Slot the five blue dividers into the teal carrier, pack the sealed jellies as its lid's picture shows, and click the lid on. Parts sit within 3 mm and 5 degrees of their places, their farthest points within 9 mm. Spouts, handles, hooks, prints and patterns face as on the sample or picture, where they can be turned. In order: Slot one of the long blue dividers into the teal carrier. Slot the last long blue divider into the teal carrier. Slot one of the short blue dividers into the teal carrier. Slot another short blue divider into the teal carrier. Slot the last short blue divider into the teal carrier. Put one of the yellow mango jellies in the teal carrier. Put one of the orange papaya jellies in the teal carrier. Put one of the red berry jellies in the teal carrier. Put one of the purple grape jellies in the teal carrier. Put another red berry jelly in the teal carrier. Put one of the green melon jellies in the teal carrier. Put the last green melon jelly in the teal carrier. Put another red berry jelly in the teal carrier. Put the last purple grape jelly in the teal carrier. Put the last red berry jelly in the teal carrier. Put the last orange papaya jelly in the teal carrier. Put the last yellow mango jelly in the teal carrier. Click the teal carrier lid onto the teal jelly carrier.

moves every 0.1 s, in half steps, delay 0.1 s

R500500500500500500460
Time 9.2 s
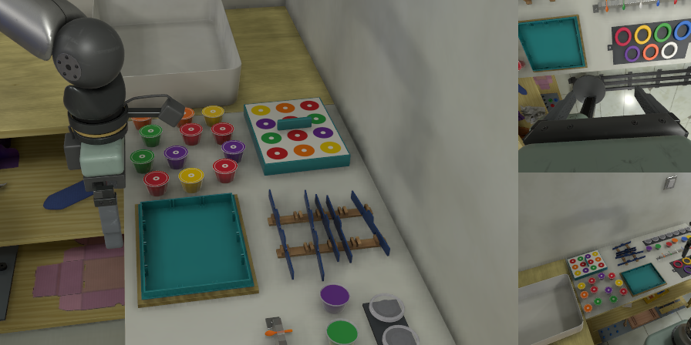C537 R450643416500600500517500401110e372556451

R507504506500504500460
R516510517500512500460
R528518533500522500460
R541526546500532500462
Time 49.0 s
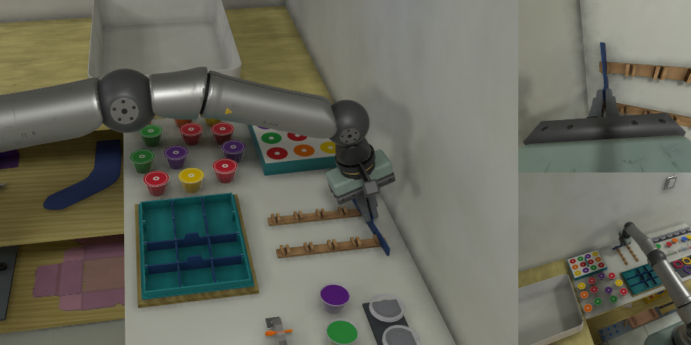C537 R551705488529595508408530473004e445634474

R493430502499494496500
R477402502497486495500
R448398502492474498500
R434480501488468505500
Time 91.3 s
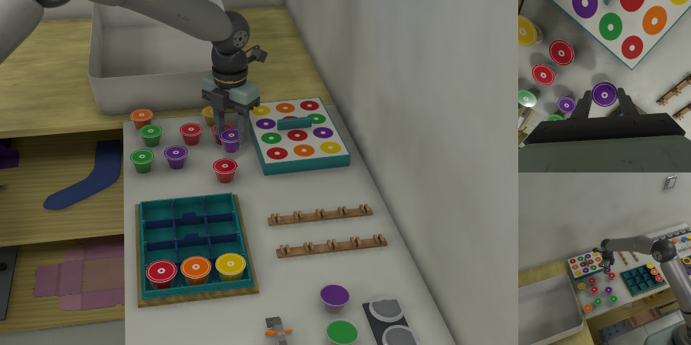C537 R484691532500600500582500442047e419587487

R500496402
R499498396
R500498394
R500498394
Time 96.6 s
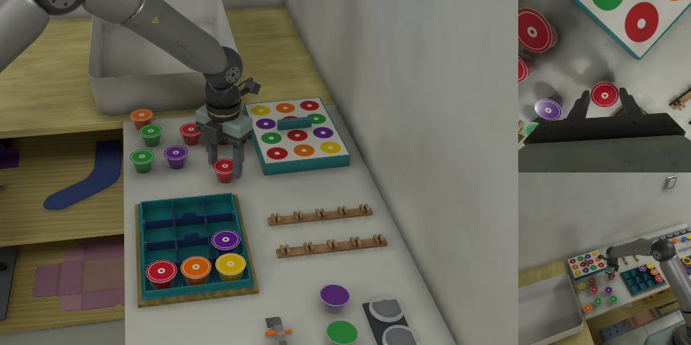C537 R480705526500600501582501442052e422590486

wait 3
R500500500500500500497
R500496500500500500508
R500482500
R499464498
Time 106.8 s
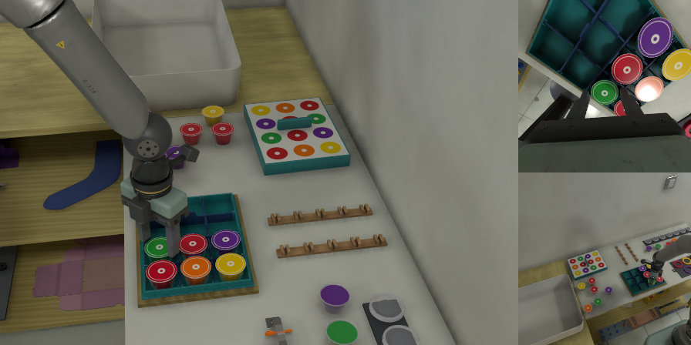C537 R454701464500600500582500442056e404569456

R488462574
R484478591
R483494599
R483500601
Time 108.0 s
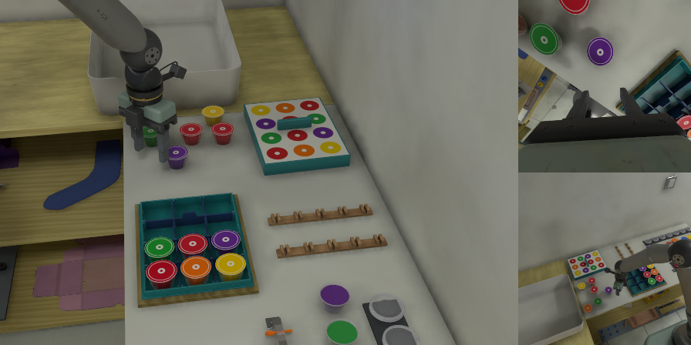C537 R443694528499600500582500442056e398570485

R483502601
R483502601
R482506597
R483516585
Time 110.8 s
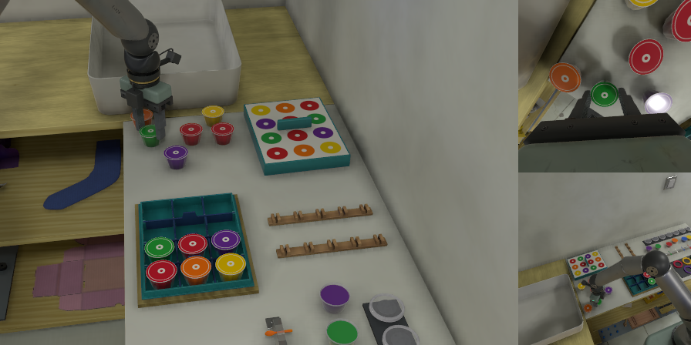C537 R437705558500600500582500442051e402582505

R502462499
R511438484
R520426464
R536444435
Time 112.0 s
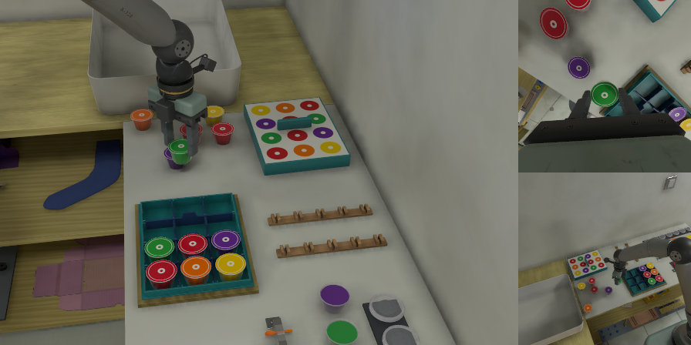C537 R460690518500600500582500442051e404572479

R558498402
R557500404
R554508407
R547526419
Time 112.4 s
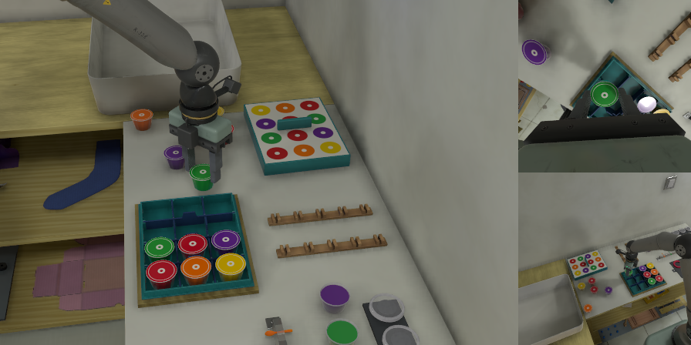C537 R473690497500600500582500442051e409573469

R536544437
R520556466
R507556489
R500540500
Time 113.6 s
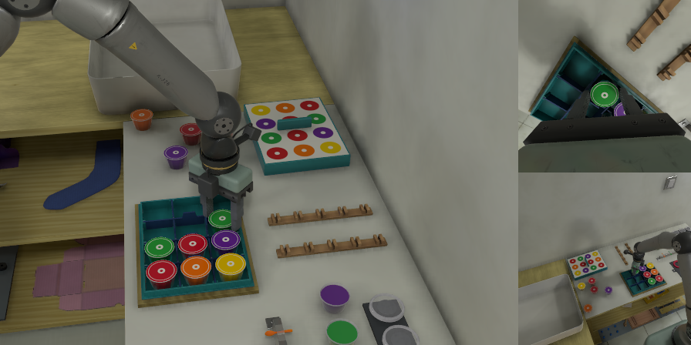C537 R481704483500600500582500442056e419582465

R498468506
R489458534
R482456568
R475472591
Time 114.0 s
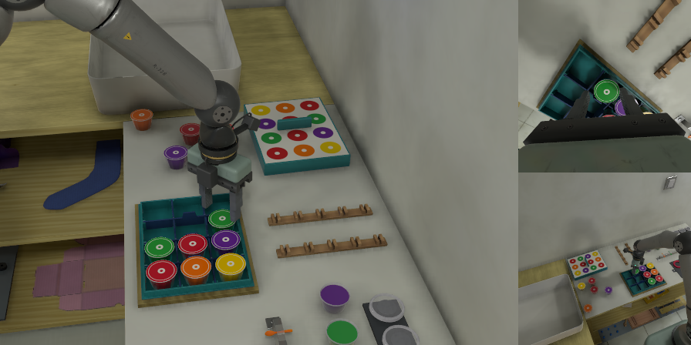C537 R480698486500600500582500442056e416579466

R472490602
R471500606
R471500606
R471500606
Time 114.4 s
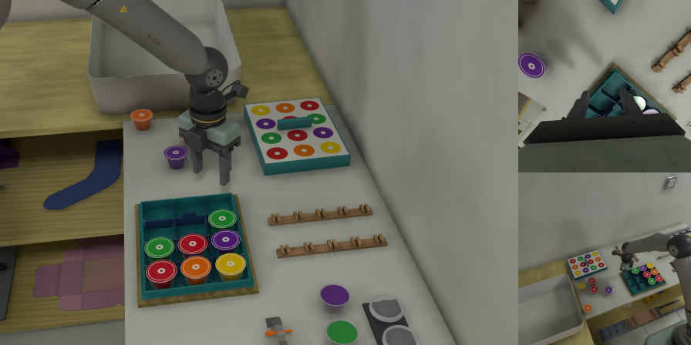C537 R474695508500600500582500442056e413577476

R471500606
R471500606
R472500604
R471500606
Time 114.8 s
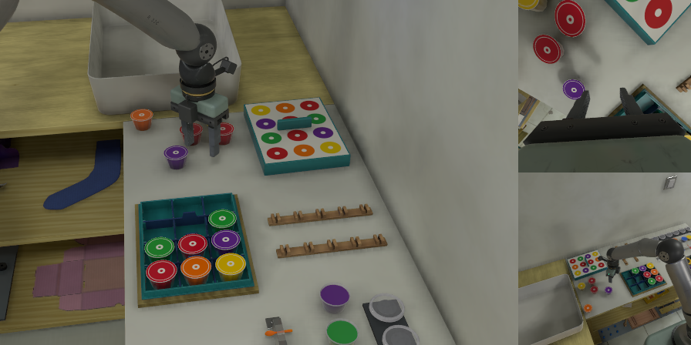C537 R467695534500600500582500442056e411581490

R470502604
R474510596
R478518581
R486524550
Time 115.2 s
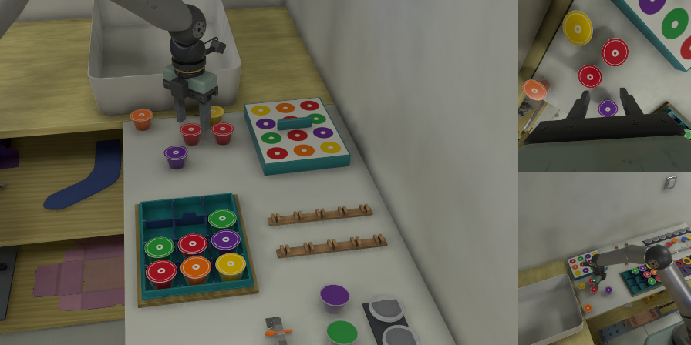C537 R461696553500600500582500442056e410586500

R494522521
R499514504
hold
hold
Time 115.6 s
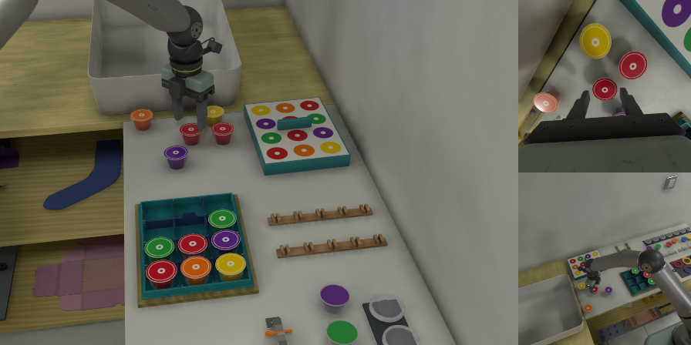C537 R460700560500600500582500442056e411589504

hold
R502512501
R502522501
R500526500499500502500
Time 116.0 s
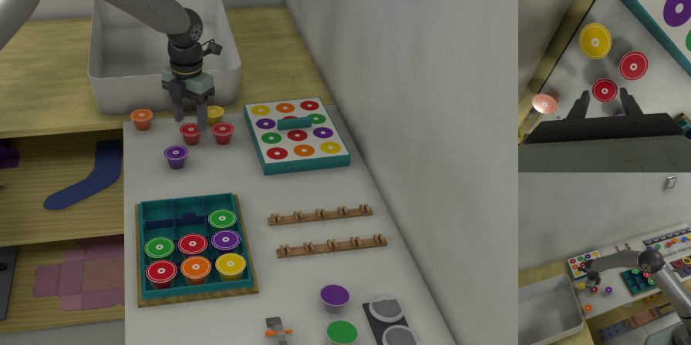C537 R460702560500600500582500442056e411590504

R500520500
R502510501
hold
hold
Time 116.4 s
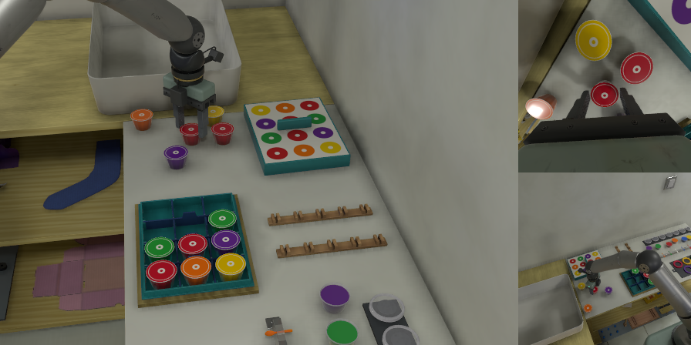C537 R460705560499600500582500442056e412592506

R500500500500500500497
R500500500500500500496
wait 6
R500500500500500500497
R500498500500500500496
R500484500500500500508
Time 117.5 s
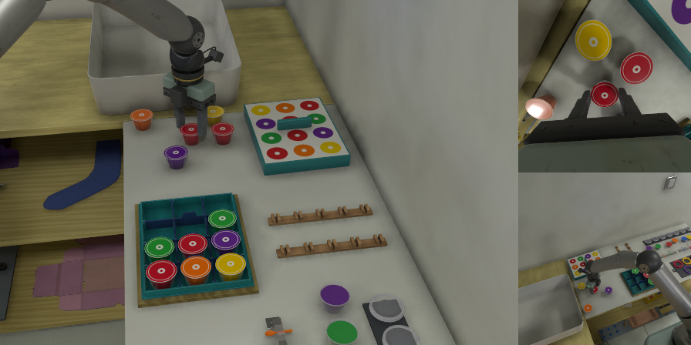C537 R460705560499600500582500442051e412592506

R499466498500500500490
R500442485
R503428468
R504446455
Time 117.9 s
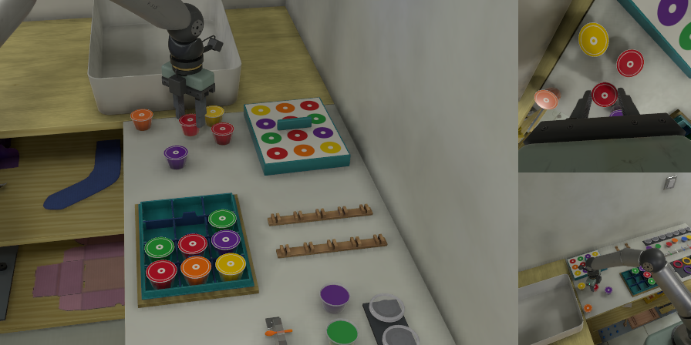C537 R460694557500600500582500442047e409586501

R502480471500500500503
hold
R500502500
hold
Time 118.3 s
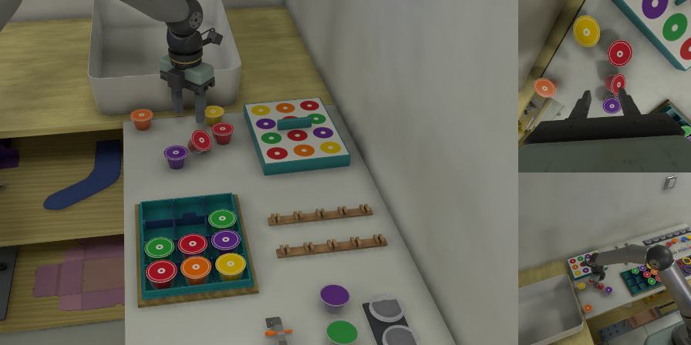C537 R460691553500600500582500442050e408583498

R500500500
hold
hold
hold
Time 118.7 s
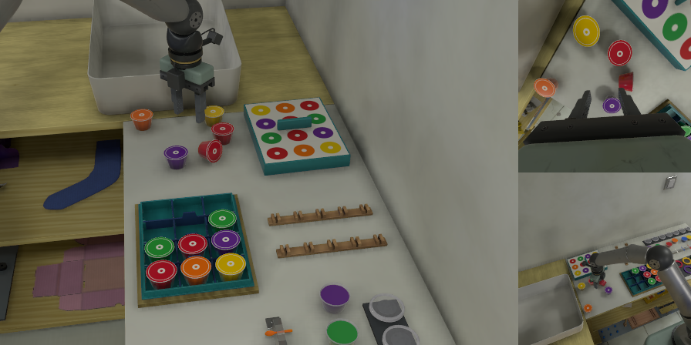C537 R460691553500600500582500442050e408583498

hold
hold
hold
hold
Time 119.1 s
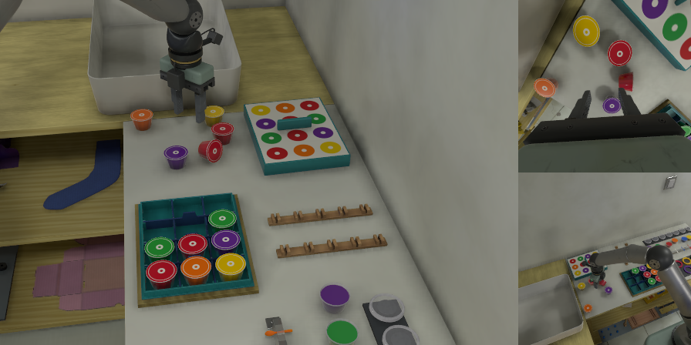C537 R460691553500600500582500442050e408583498

hold
R503500497504488499512
R505500495511476497500
R508500492514470495500
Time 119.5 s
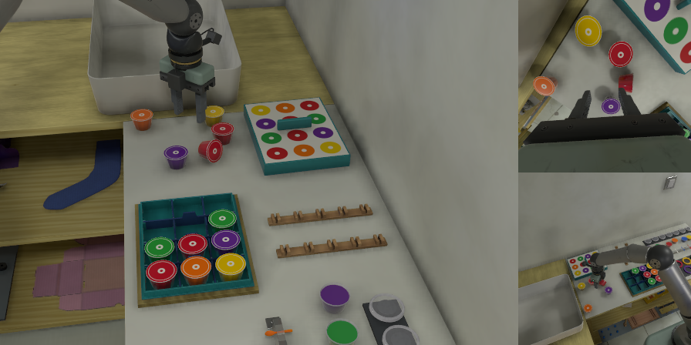C537 R461691553500600503585501448062e408583497

R508500492514466495500
R510500492516464496500
R510500492516464496500
R508502492514466495500
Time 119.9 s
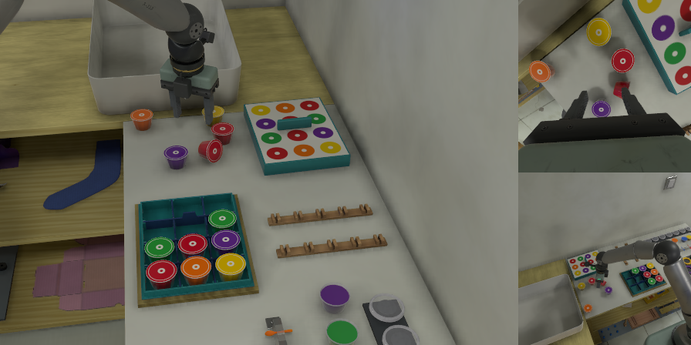C537 R463691551501599514596503471062e411581490

R508502494516466496500
R508500492515464498500
R511500491515464500500
R510500492516466500500
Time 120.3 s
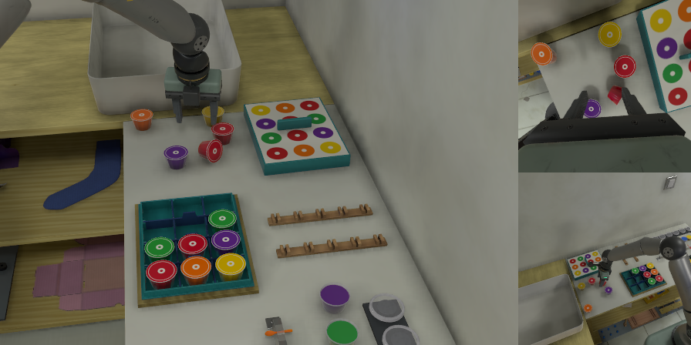C537 R465691549498596526600502502062e418583478

R510502492516466502500
R508500492514466502500
R508500494514466504500
R510500494514468504500
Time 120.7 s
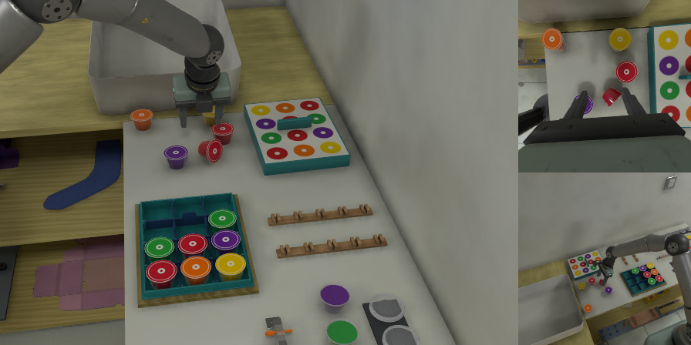C537 R467691548490593534597502525062e423586471

R510502492515468504500
R508502492515466506500
R508502492512468508500
R510502492511468507500
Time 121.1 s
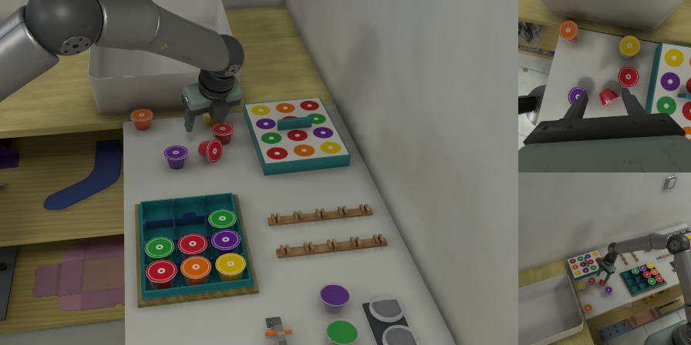C537 R469692546476589540587502549062e431595463

R508500492511468507500
R508502492512468509500
R508502494512468509500
R508508494510470509500
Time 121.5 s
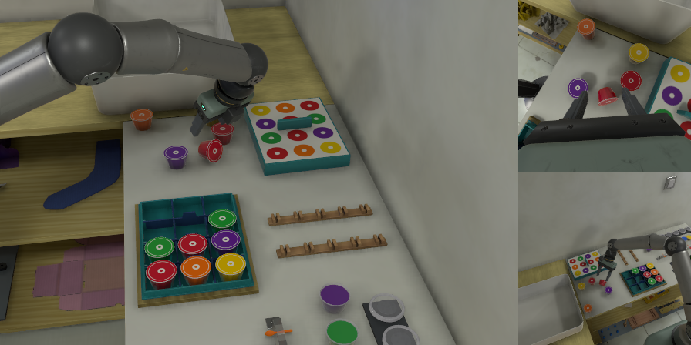C537 R471692544461583540573501569062e437605460

R508518494510472509500
R507536496510476509500
R505552497506482508500
R502554499503490503500
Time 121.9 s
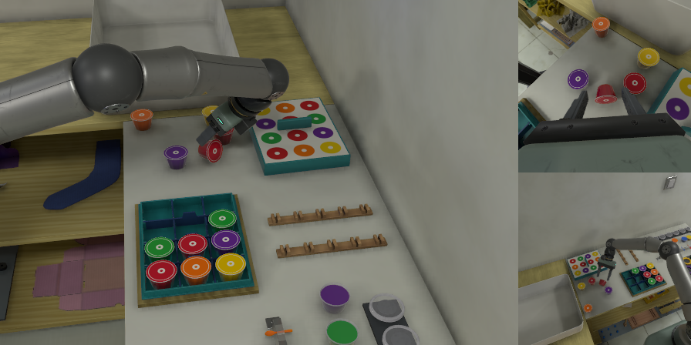C537 R472698543448577537558500582062e442617462

R500546500
R500532500
R500520500
R500510500
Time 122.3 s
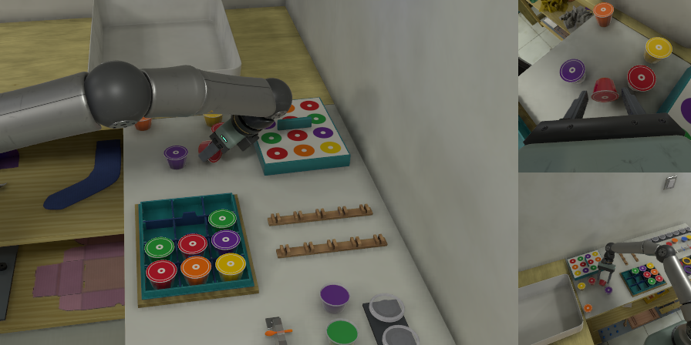C537 R472706543446576536555500583062e445625464

hold
hold
hold
R500500500500500500494
hold
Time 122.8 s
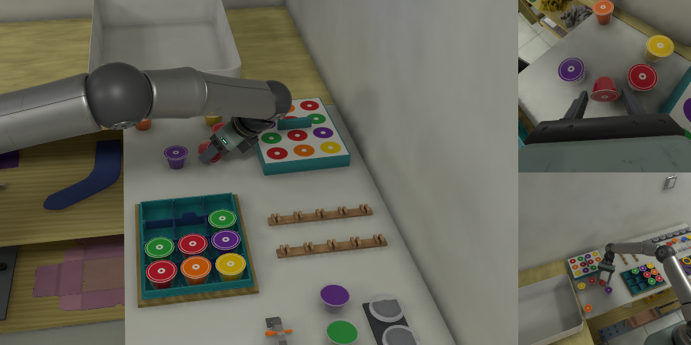C537 R472707543447577536555500583062e445626464

hold
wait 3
R500500500500500500497
hold
R500500500500500500497
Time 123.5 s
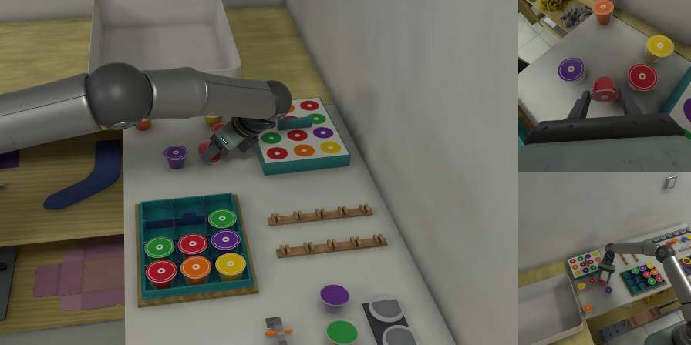C537 R472707543447577536555500583053e445626464

hold
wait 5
R500496500
R500484500
R500468500498502499500
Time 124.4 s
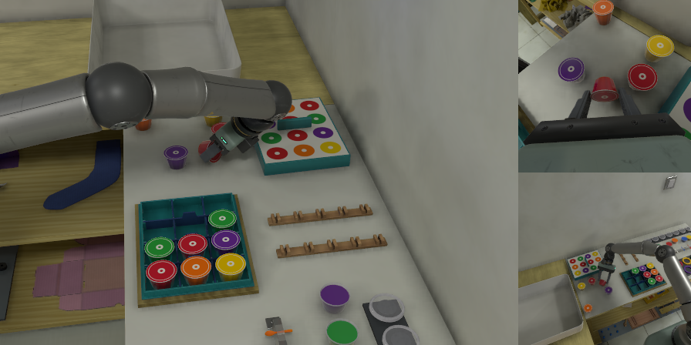C537 R472707543447577536555500583051e445626464

R498458499493508494500
R498456499487514488500
R498468499484518483500
R499486502482520481500
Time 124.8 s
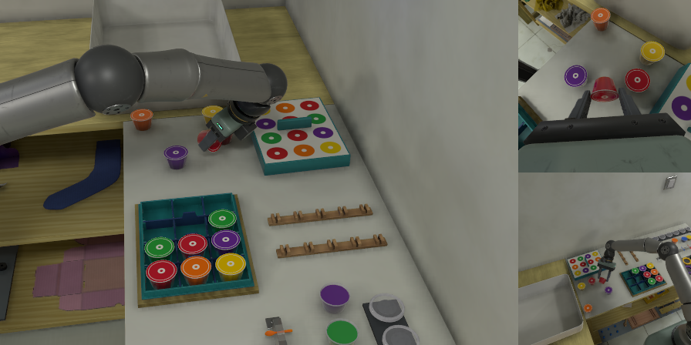C537 R472699543452581534560501580051e442616463

R500496500481520480500
R498498499481522480500
R498498501481522480500
R498500501478522482500
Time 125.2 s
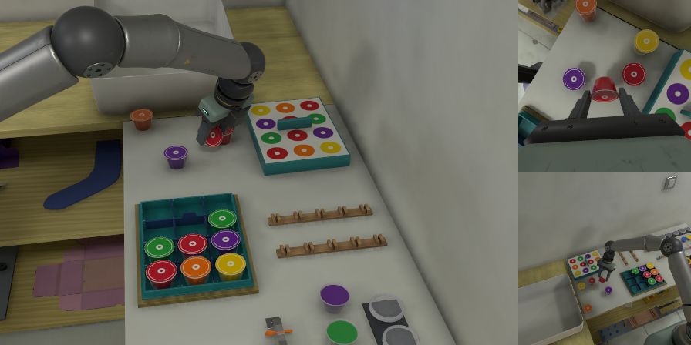C537 R472697543472592527574502567051e434600467

R500500500478522484500
R500500500478522484500
R498498499476524483500
R498498501475524485500
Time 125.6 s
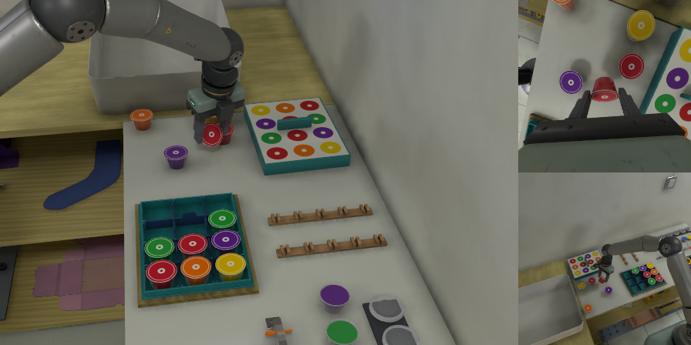C537 R472697543487598516583502555051e429594474

R498500499475522487500
R500502500474522489500
R498500501472524488500
R498498499472524490500
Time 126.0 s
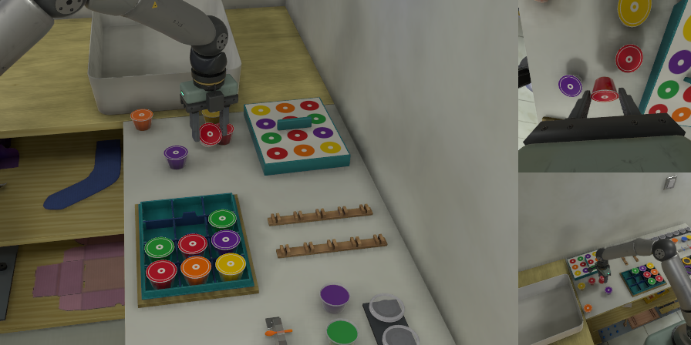C537 R471697543498600498592502539051e422590486

R500498500472522490500
R500500500473522493500
R498502501472522495500
R498502499472522497500
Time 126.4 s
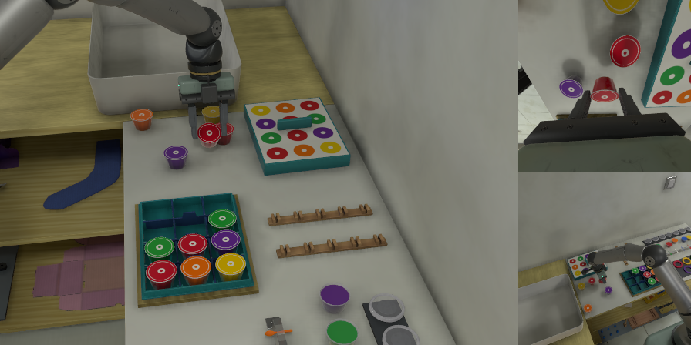C537 R471697543503597474598502519051e418595501

R498502499472522496500
R498502499472522496500
R498510499472522496500
R500520500472520496500
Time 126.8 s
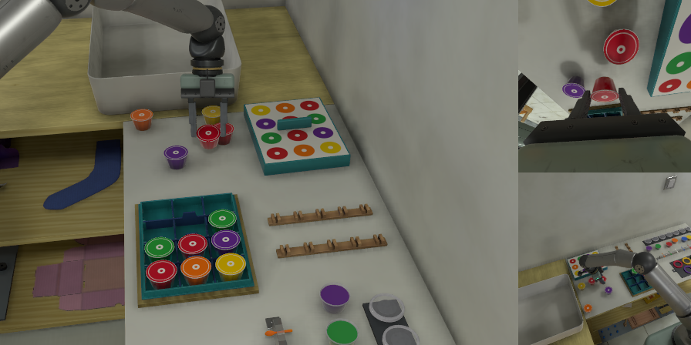C537 R471697543500590457600502504051e418602509

R500530500482512497500
R500536500492506500500
R499528498
R499520502
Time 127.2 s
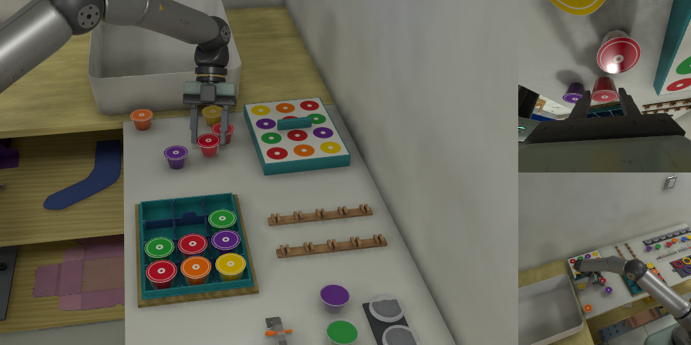C537 R471703543496583444600500494051e419613516

hold
R500502500
hold
hold
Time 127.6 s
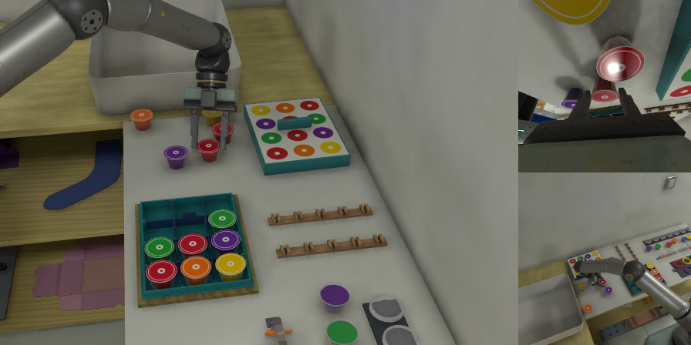C537 R470706543496583444600501493051e419615516

R500500500500500500505
hold
hold
hold
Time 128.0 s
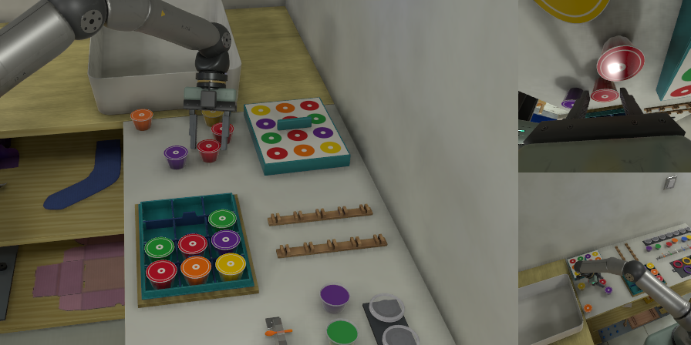C537 R470706543496583444600501493056e419614516

R500498500
R500484500
R500470500501500498500
R500458500508506494500
R500456500517514492500
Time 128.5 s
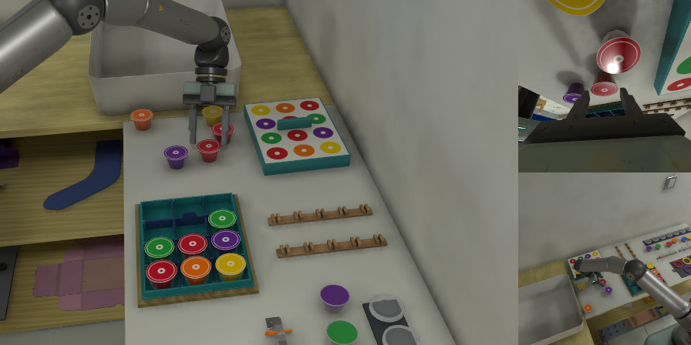C537 R470701543497583445600499493056e419612516

R500466500522518489500
R501482502524520488500
R501490502526522488500
R499496502526524488500
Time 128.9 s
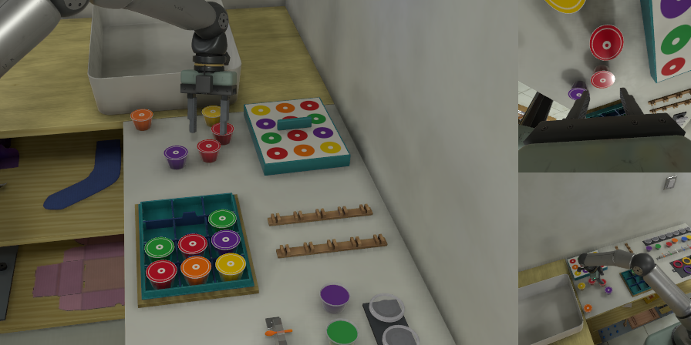C537 R471695544497592460597493478056e417601509

R499498502525524490500
R499500502527524493500
R500502500526524495500
R499504502526524495500
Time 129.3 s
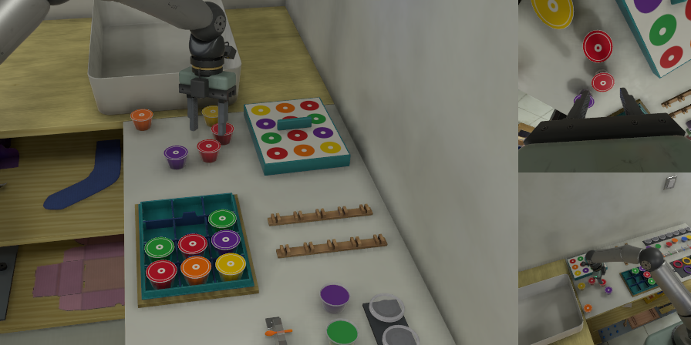C537 R471695544498598480591493459056e416593502

R499510504526524495500
R501516502526522497500
R502520501517514498500
R500522500508506500500
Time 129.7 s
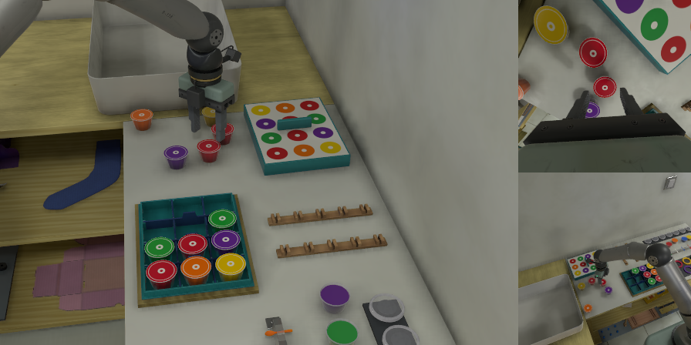C537 R471697544500600498583499444056e416588495

R498516499502502501500
hold
hold
R500510500
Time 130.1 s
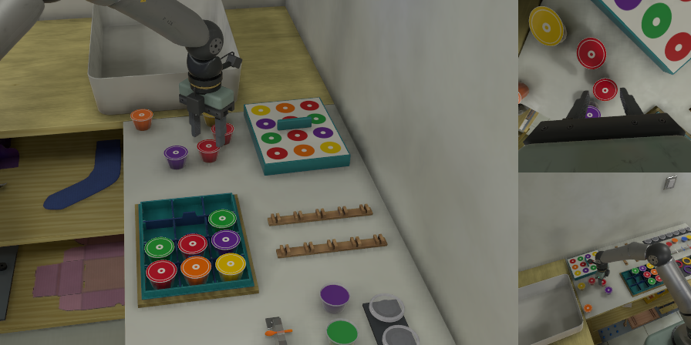C537 R471700544500600500582500442056e417589494

R500522500
R500524500
R500520500
R500512500
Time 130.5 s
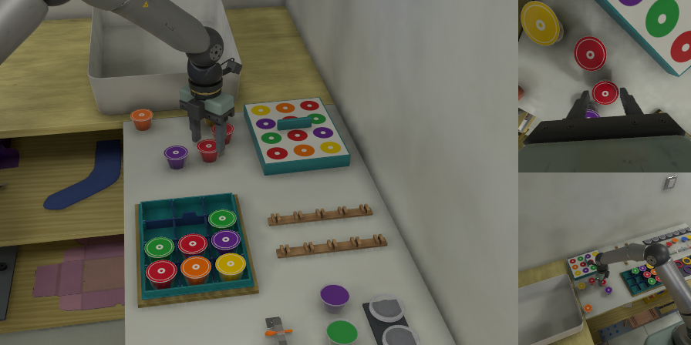C537 R471704544500600500582500442056e418590495

hold
hold
R500500500500500500497
R500500500500500500496
hold
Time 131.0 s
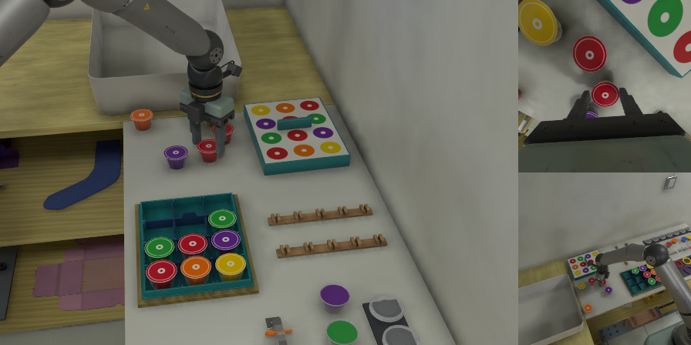C537 R471705544500600500582500442052e418591495

R500500500500500500497
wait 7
R500496500
R500484500
R501468498
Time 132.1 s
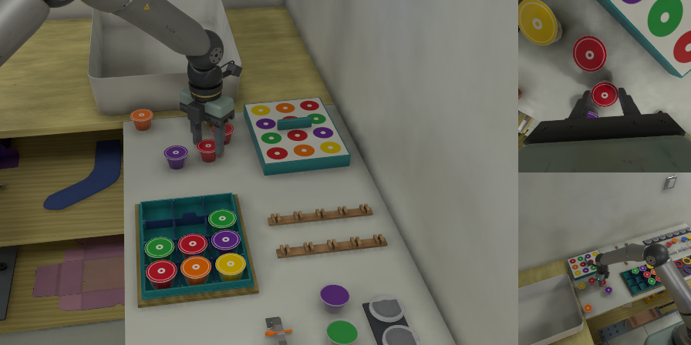C537 R471704544500600500582500442050e418590495

R499444487
R499430473
R495442443
R494468415
